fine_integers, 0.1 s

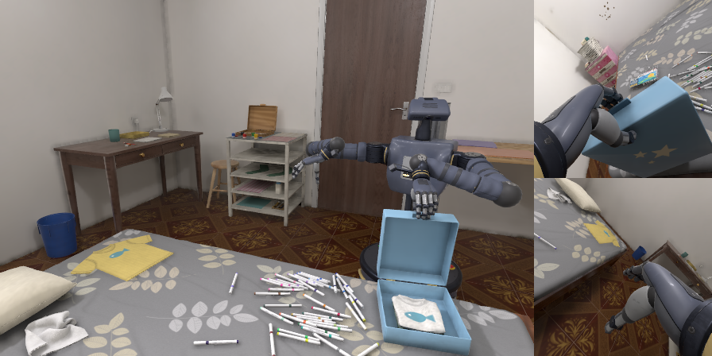R 479 -399 347, 12 -17 -98, 56 -80 21, 96, tips 15 -12 123, 21 106 124, 4 106 125, -13 107 122, -28 104 102. L 574 145 334, 25 12 -96, -87 -42 -28, 58, tips 15 -11 124, 21 -84 125, 4 -84 125, -13 -86 122, -27 -81 109. Base. Camera 1787 422 791, -75 -61 -28, -63 78 0
47944,-39925,34698,28007,8898,909,9600,1495,-1203,12307,2111,10564,12424,396,10632,12533,-1254,10668,12163,-2814,10436,10223,57443,14490,33374,-24519,15414,-2220,5849,1538,-1051,12429,2090,-8366,12536,367,-8433,12501,-1256,-8551,12159,-2732,-8076,10876,0,0,0

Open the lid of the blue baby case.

47955,-39937,34717,28008,8900,916,9600,1492,-1200,12307,2112,10562,12425,393,10631,12533,-1256,10666,12164,-2816,10434,10224,56051,13810,33245,-24108,15159,-2575,4398,1667,-1622,12405,2087,-8011,12525,357,-8337,12498,-1251,-8558,12154,-2725,-8060,10877,-3,0,-3
